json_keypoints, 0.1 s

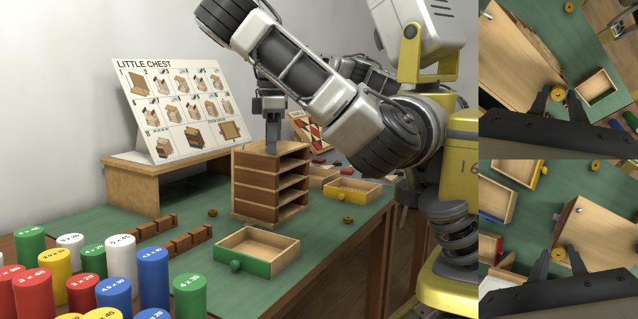R 430 -88 196, -1 1 -100, -61 79 1, 35. L 348 64 195, 0 0 -100, -62 79 0, 35. Base. Camera -141 825 383, 59 -77 -23, -79 -61 0
{"right": {"points": [430.5, -88.6, 316.0, 446.6, -109.8, 195.8, 413.0, -66.1, 196.2]}, "left": {"points": [347.7, 63.8, 315.3, 331.2, 85.5, 195.3, 365.1, 42.4, 195.4]}, "base": [0.0, 0.0, 0.000]}

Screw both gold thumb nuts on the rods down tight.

{"right": {"points": [429.6, -88.6, 316.3, 435.3, -95.8, 196.2, 422.8, -80.1, 196.4]}, "left": {"points": [347.5, 64.2, 315.1, 341.8, 72.0, 195.1, 354.4, 56.5, 195.2]}}
